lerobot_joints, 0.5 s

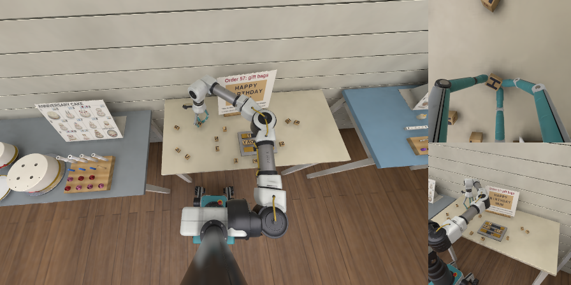R joints 99 6 -96 60 -80 88 -104, 608 97 28, -6 3 -100, 92 -39 -7, 23, tips 0 -34 200, 9 5 201, -8 6 200. Torso joints 283. Base. Camera 117 -3 921, 36 1 -93, 1 -100 0
{"j1.pos": 99.1, "j2.pos": 6.5, "j3.pos": -96.2, "j4.pos": 59.6, "j5.pos": -80.2, "j6.pos": 87.7, "j7.pos": -104.4, "grip.pos": 13, "thumb_x.pos": 0.0, "thumb_y.pos": -33.5, "thumb_z.pos": 199.9, "index_x.pos": 9.1, "index_y.pos": 5.5, "index_z.pos": 200.7, "middle_x.pos": -8.5, "middle_y.pos": 5.7, "middle_z.pos": 200.0, "t1.pos": 282.5, "forward.pos": 0.0, "left.pos": 0.0, "turn_left.pos": 0.0}

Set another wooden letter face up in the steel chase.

{"j1.pos": 103.7, "j2.pos": 21.5, "j3.pos": -95.7, "j4.pos": 78.3, "j5.pos": -79.7, "j6.pos": 88.9, "j7.pos": -107.7, "grip.pos": 5, "thumb_x.pos": 0.0, "thumb_y.pos": -27.6, "thumb_z.pos": 198.9, "index_x.pos": 7.6, "index_y.pos": 1.0, "index_z.pos": 199.8, "middle_x.pos": -6.1, "middle_y.pos": 1.5, "middle_z.pos": 198.6, "t1.pos": 282.5, "forward.pos": 0.0, "left.pos": 0.0, "turn_left.pos": 0.0}
